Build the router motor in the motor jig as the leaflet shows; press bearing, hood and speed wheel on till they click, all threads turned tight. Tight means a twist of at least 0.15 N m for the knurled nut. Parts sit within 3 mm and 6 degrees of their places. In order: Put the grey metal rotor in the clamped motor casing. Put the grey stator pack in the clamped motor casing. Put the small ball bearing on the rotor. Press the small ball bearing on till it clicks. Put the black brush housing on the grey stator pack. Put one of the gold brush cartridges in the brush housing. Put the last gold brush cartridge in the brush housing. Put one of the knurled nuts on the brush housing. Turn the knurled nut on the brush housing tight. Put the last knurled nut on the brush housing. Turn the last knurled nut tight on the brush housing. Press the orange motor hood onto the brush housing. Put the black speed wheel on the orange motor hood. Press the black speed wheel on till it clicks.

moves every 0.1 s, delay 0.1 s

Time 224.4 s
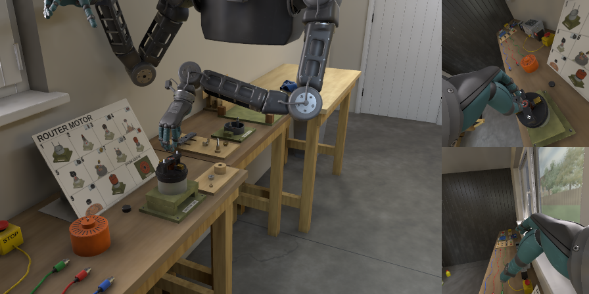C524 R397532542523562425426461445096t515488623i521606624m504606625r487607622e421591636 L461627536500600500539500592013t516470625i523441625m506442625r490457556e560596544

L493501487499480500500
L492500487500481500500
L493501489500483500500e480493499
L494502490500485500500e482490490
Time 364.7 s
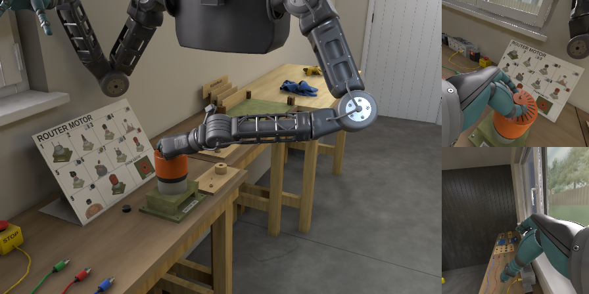C524 R379532507523562425426461445096t515488623i521606624m504606625r487607622e404591601 L460630534475564572595503530018t523477625i520433625m506455563r490457556e585587500

L503507502499500497500
L501504502499500498500
L500502501
L499500501500500499500
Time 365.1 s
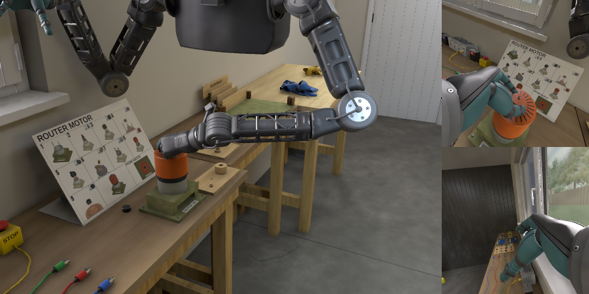C524 R379532507523562425426461445096t515488623i521606624m504606625r487607622e403591601 L460629535475565572595502531018t519477625i517432625m506455563r490457556e585587500

hold
L500500500
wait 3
L499501500t500489498i501510498
Lt501500500i500501500
Lt500502500i500498500
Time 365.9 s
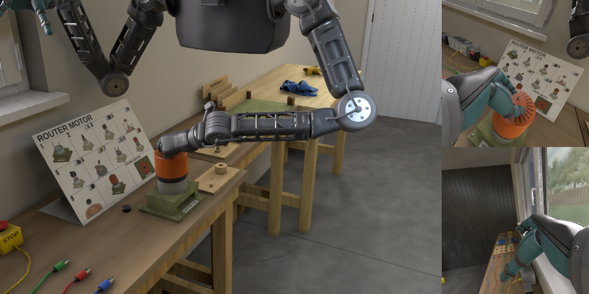C524 R379532507523562425426461445096t515488623i521606624m504606625r487607622e403590601 L460629535476565572595501531019t518478625i515432625m506455563r490457556e584587501

Lt500503500i500495500
Lt499508499i500489500m500501503r500501503
Lt498509499i500488500m500500506r500501505
Lt497508499i500489500m500500506r500501505
Lt497505500i500495500m500500506r500501506
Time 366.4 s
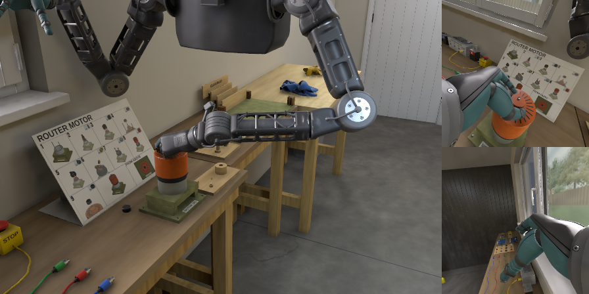C524 R379532507523562425426461445096t515488623i521606624m504606625r487607622e403590601 L460629535476565572595502531030t517484624i515422625m506456566r490458558e584587500

Lt496503500i499501500m500501505r500501505
Lm500501504r500501504
Lt496502500i500503500
Lt498494500i501506500
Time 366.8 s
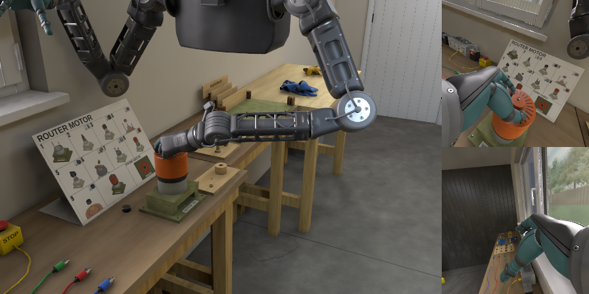C524 R379532507523562425426461445096t515488623i521606624m504606625r487607622e403590601 L460629535476565572595501531035t517487624i515419625m506457573r490460565e584587500

Lt499485499i501513499m500500498r500500498
L501496500t500477497i502519497m500500497r500500497
L500486500t500478496i502517497m500500497r500500497
L499471500m500500497r500500497e501495492
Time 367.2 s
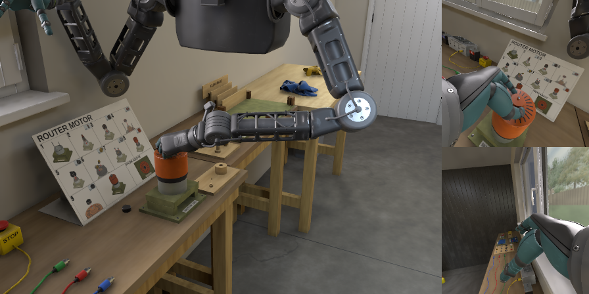C524 R379532507523562425426461445096t515488623i521606624m504606625r487607622e403590601 L460629535476565572595501531019t516477624i516431624m506457572r490460564e584587500

L498457499499502500500t501490498i500507499m500500497r500500497e499494489
L497460500496505500500t499516503i498485503m500501503r500500504e492495487
L492474500492510500500t498518504m500500505
L492490499493510500500
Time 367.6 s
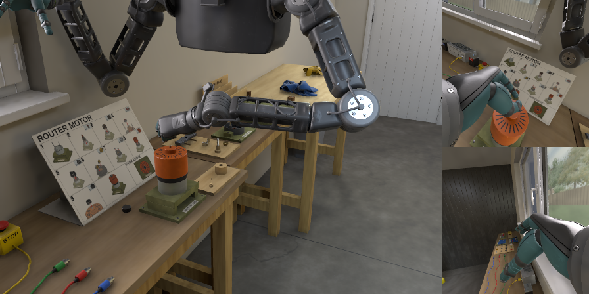C524 R379532507523562425426461445096t515488623i521606624m504606625r487607622e403590601 L459614535478567571596502528006t516468622i516437624m506457569r490460561e584585497

hold
L500500501t500502500
L500500501500500500500
hold
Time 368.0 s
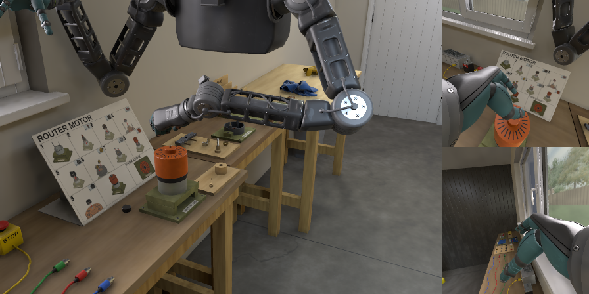C524 R379532507523562425426461445096t515488623i521606624m504606625r487607622e403590601 L458611534484571568598503519025t515481625i515425625m506457574r490460566e579585493

hold
L500500500
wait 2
L498501500498503500500
L495503500495506500500
L492505499492509501500
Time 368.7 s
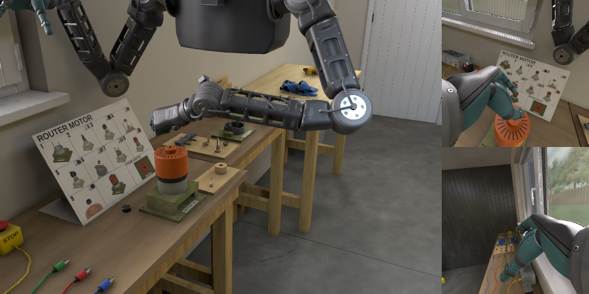C524 R379533507523562425426461445096t515488623i521606624m504606625r487607622e403590601 L457611535485572568598504518026t515482625i515425625m506457574r490460566e578585492

L490506499490512501500
L489507499489514501500
L488507499489515501500
L489508499488515501500
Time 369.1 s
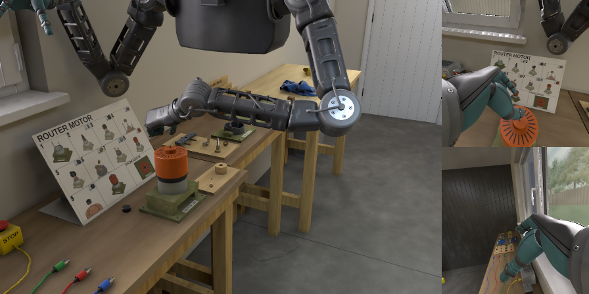C524 R379532507523562425426461445096t515488623i521606624m504606625r487607622e403591601 L454614534495580559600506500026t515482625i515425625m506457574r490460566e569584488

L488507499488515501500
L489507500488515501500
L489507499488514501500
L489508499489514502500
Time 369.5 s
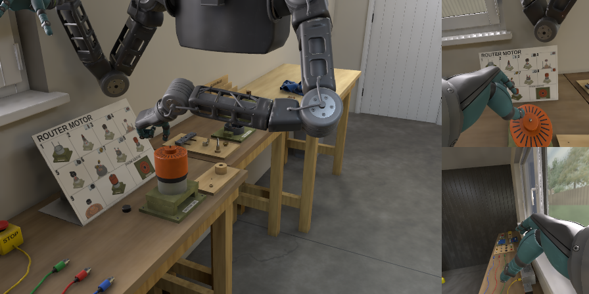C524 R379532507523562425426461445096t515488623i521606624m504606625r487607622e403591601 L449618533506589544597505477026t515482625i515425625m506457574r490460566e557582484

L489508500489515503500
L489508500490515505500
L490508500490514506500
L491508499491514507500
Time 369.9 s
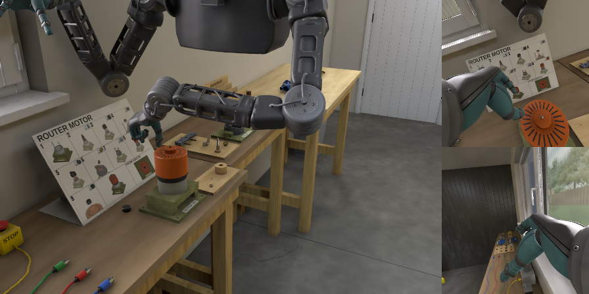C524 R379532507523562425426461445096t515488623i521606624m504606625r487607622e403591601 L445621532509596528590504456026t515482625i515425625m506457574r490460566e547580482

L490508499491515507500
L490508499491515507500
L490507500491514507500
L491508500491514507500
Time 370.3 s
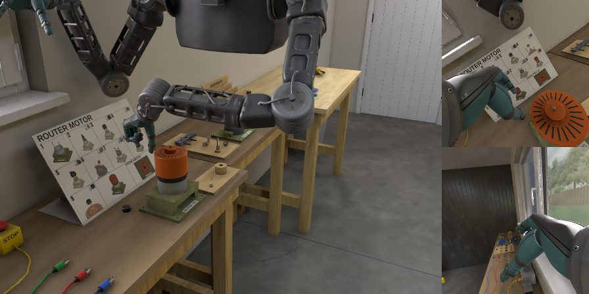C524 R379532507523562425426461445096t515488623i521606624m504606625r487607622e403591601 L440625531504599513577505437026t515482625i515425625m506457574r490460566e541578482

L491508499491514508500
L491509499491515508500
L491509499492515508500
L491508499494514509500
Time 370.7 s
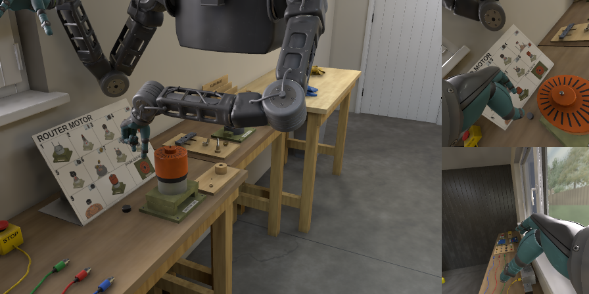C524 R379533507523562425426461445096t515488623i521606624m504606625r487607622e403591601 L436629530494600499562503421026t515482625i515425625m506457574r490460566e536577482

L492509498495514510500
L492509498496514511500
L491509498496515511500
L491508498496515511500
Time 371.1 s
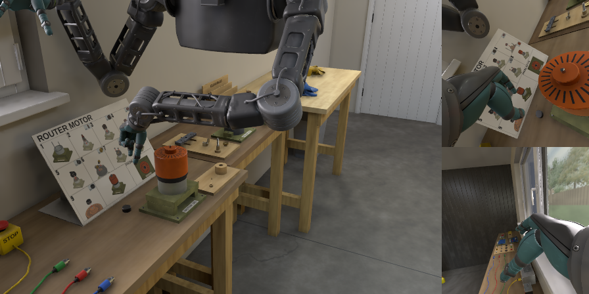C524 R379532507523562425426461445096t515488623i521606624m504606625r487607622e403591601 L432632529479598494543504410026t515482625i515425625m506457574r490460566e534577482

L491509498496514511500
L492509497496514511500
L492511498496515511500
L492518498496514511500
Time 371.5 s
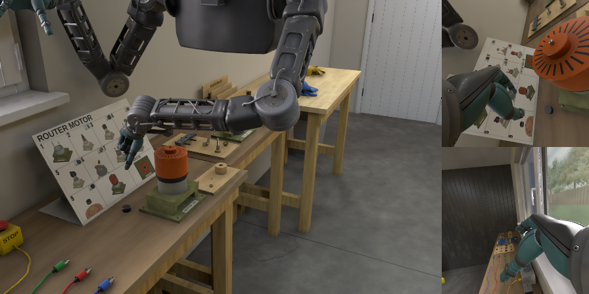C524 R379533507523562425426461445096t515488623i521606624m504606625r487607622e403591601 L427636528463593494522503403026t515482625i515425625m506457574r490460566e533577484

L493529498497512509500
L496540499498508506500
L497546499e492512518
L500544500e492510518
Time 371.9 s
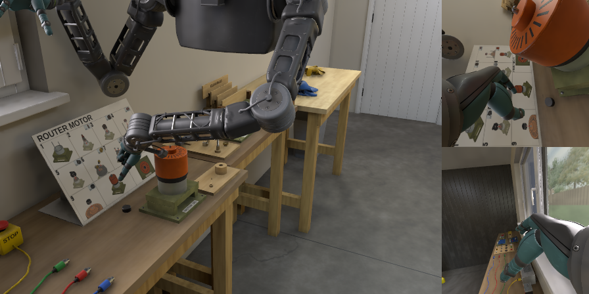C524 R379532507523562425426461445096t515488623i521606624m504606625r487607622e403590601 L424647528450587498505500400026t515482625i515425625m506457574r490460566e530581489

L500536500e492509517
L500525500
L500516499
hold
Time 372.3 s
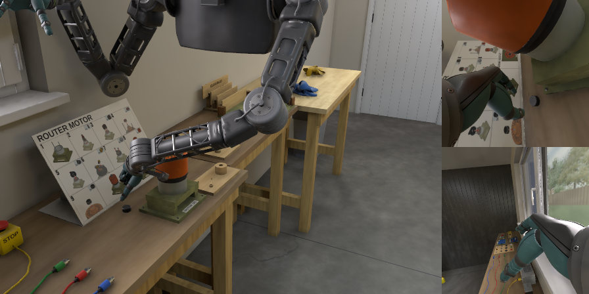C524 R379533507523562425426461445096t515488623i521606624m504606625r487607622e403591601 L424663528450587498504500400026t515482625i515425625m506457574r490460566e527585496

L500502500
hold
hold
hold
L500508500
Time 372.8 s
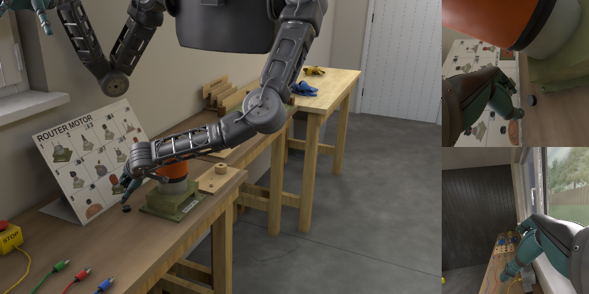C524 R379532507523562425426461445096t515488623i521606624m504606625r487607622e403591601 L424665528450587498504500400026t515482625i515425625m506457574r490460566e527585497

L500516501
L500521502
L500521501
L500517500
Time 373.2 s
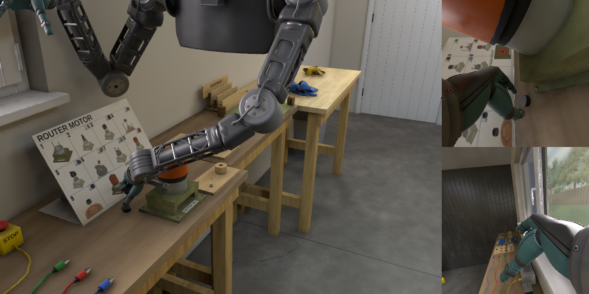C524 R379532507523562425426461445096t515488623i521606624m504606625r487607622e403591601 L424672528450587498504500400026t515482625i515425625m506457574r490460566e525587500

L500511500
L500506500
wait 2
Lt501494500i500505500
hold
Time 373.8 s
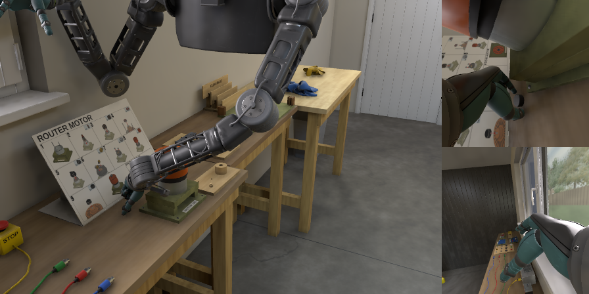C524 R379533507523562425426461445096t515488623i521606624m504606625r487607622e403591601 L424675528450587498504500400026t514482624i515425625m506457574r490460566e523587504

Li500505500
Lt501495500i500506500
Lt501495500i500506500
Lt501495500i500507500
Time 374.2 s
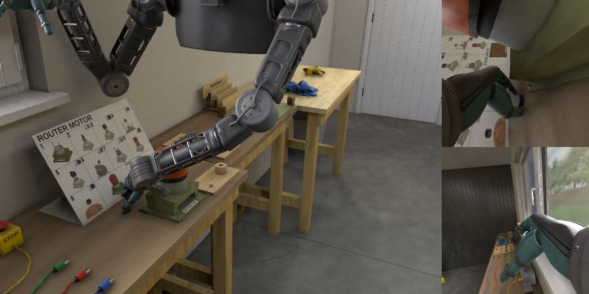C524 R379533507523562425426461445096t515488623i521606624m504606625r487607622e403591601 L424675528450586498504500400019t514477625i514429626m506457574r490460566e523587504

Lt501494500i501508500
Lt501494500i501508500
Lt501494500i501509499
Lt501497499i501507498
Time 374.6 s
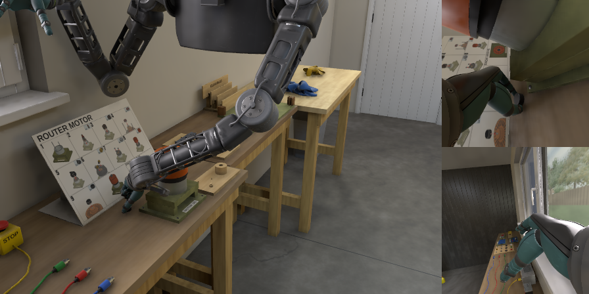C524 R379532507523562425426461445096t515488623i521606624m504606625r487607622e403591601 L424675529450586498504501400012t514472625i514433627m506457574r490460566e523587504

Lt502492498i502512497m500500499r500500499
Lt502487496i503516495m500500497r500500497
L502502498t502485496i503517495
Lt502485496i503517495m500500497r500500497
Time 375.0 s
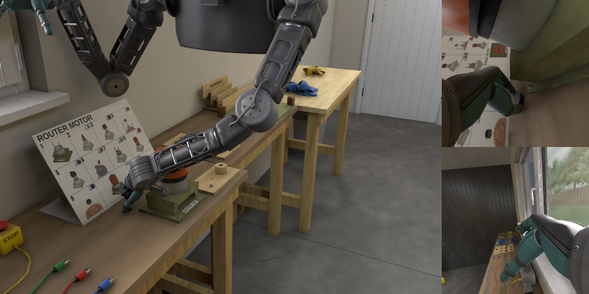C524 R379532507523562425426461445096t515488623i521606624m504606625r487607622e403591601 L424675528450586498504501400010t514471624i515435626m506457572r490460564e523587504

Lt502486496m500500497r500500497
Lm500500497
Lm500500497r500500497
Lt501489497i501512497
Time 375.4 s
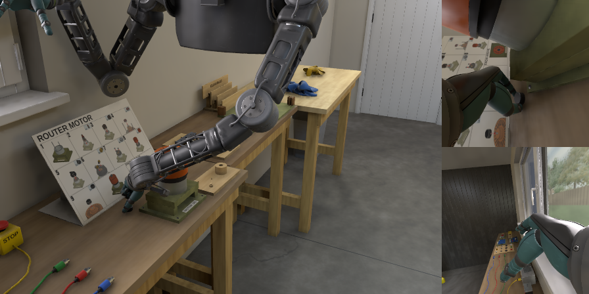C524 R379532507523562425426461445096t515488623i521606624m504606625r487607622e403591601 L424675528450586498504501400008t515470624i515436626m507457568r490460561e523587504

Lt500497499i500504499m500500501r500500501
Lt500501500i500499500
Lt500503500i500497500
Lt500504500i500495500
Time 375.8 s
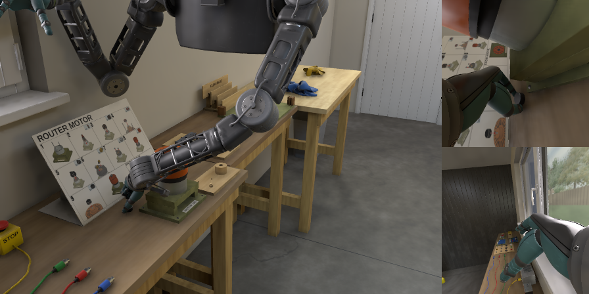C524 R379532507523562425426461445096t515488623i521606624m504606625r487607622e403591601 L424675528450586498504501400011t514472624i515435626m507457569r490460561e523587504

Lt501512500i501487500m500500502r500500502
Lt501513500i500486500r500500504
Lt501512500i500487500m500500502
Lt501507499i500491499m500500504r500500503
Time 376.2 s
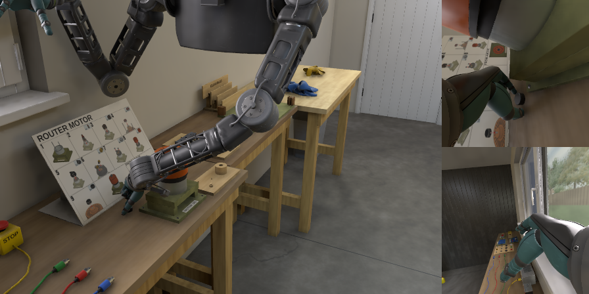C524 R379532507523562425426461445096t515488623i521606624m504606625r487607622e403591601 L424675528450586498504500400027t514483624i515424625m507457570r490460564e523587504

Lt502504500
L500500500t502499500i501500500
L500493500t502492500i501506500
L501486499t502486499i501512500m500500497r500500497
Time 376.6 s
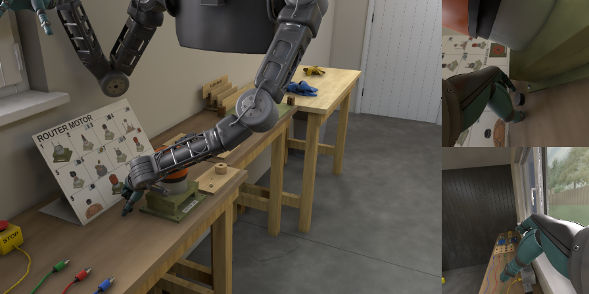C524 R379532507523562425426461445096t515488623i521606624m504606625r487607622e403591601 L424675528450587498504500400033t515486624i515419625m507457574r490460566e523587504

L501479499t501483498i501514499
L500478500t500487498i500512498m500500497r500500497e507494483
L500481501t499508501i499495501m500500503r500500503e504494486
L500488500t499512502r500500503
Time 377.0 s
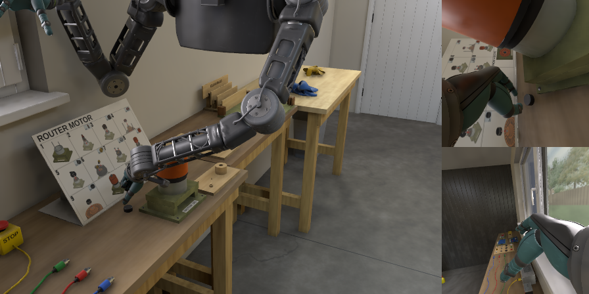C524 R379532507523562425426461445096t515488623i521606624m504606625r487607622e403591601 L424667528450587498505500400008t516469622i516435623m507457571r490460563e526586498

L500494501500500500500m500500502
Lm499500501
hold
hold
hold
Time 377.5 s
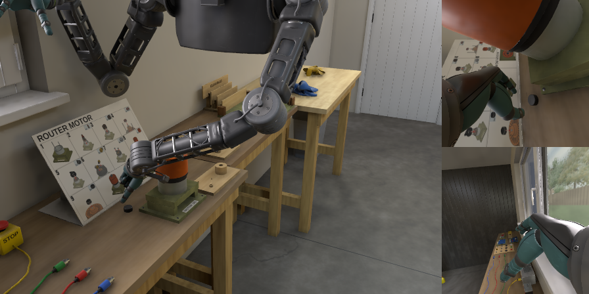C524 R379532507523562425426461445096t515488623i521606624m504606625r487607622e403591601 L424664528450587497505500400026t515482624i515425625m506457575r490460566e527585496

L502508500
L503517499
L503522500
L502521500
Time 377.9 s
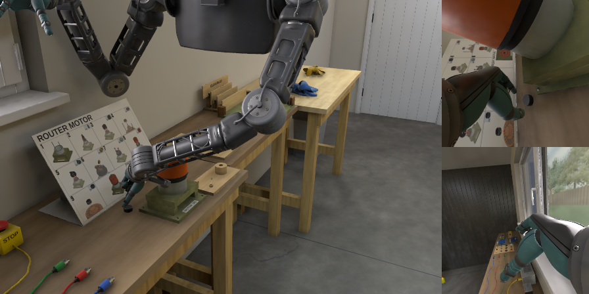C524 R379533507523562425426461445096t515488623i521606624m504606625r487607622e403591601 L425669528450587498505500400026t515482624i515425625m506457575r490460566e527586498

L501517501
L500512500
L499506500
hold
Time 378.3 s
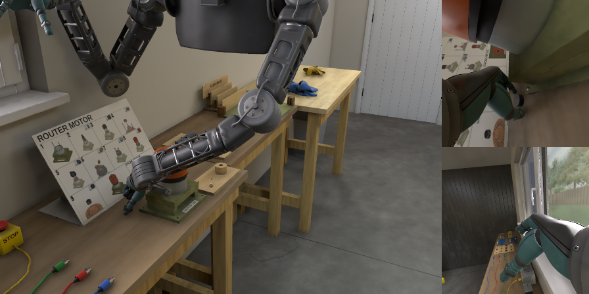C524 R379532507523562425426461445096t515488623i521606624m504606625r487607622e403591601 L425675528450587498504500400026t515482624i515425625m506457575r490460566e524588503

L501502499
hold
Lt501494500i500505500
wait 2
Lt501495500i500506500
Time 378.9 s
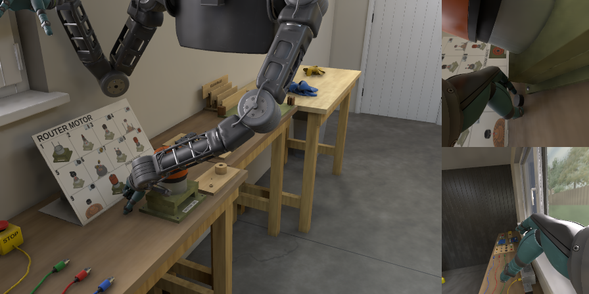C524 R379532507523562425426461445096t515488623i521606624m504606625r487607622e403591601 L425675528450586498504500400021t514478624i515427626m506457574r490460566e524588503

Li500506500
Lt501496500i501506500
Lt501495500i501507500
Li501508499
Lt501495500i501508499
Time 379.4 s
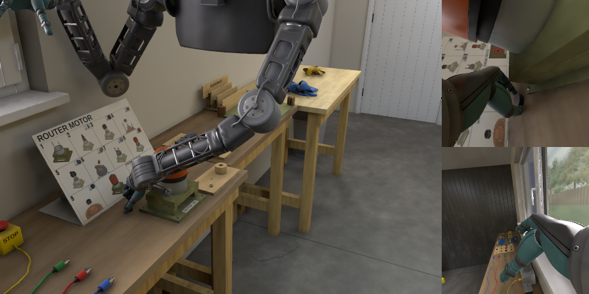C524 R379532507523562425426461445096t515488623i521606624m504606625r487607622e403591601 L425675528450586498504500400015t515474624i515430626m506457574r490460566e524588503

Lt500498500
Lt501495498i501508498m500500499
Lt502490497i502513497m501500497r500500497
Lt502485495i502516495
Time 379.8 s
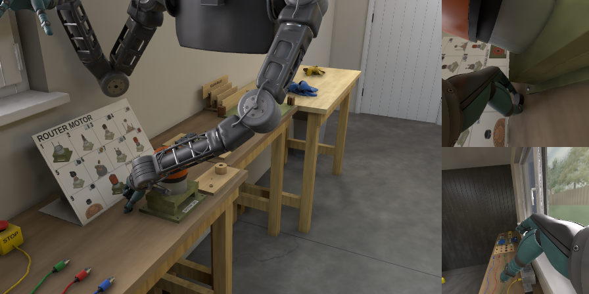C524 R379532507523562425426461445096t515488623i521606624m504606625r487607622e403591601 L425675528450586498505500400012t514472625i515433626m506457574r490460566e524588503

Lm500500497r500500497
Lt501487497m500500497r500500497
Lm500500497
Lm500500497r500500497
